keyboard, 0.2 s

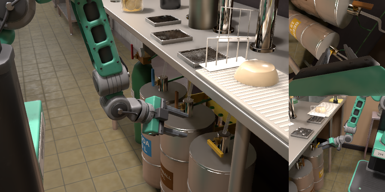R 108 571 885, 78 52 35, 12 -67 73, 54. Camera 1174, -1 46 89, 100 3 0

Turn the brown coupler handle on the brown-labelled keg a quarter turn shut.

> a15 r10 w40 k7 q5 l2
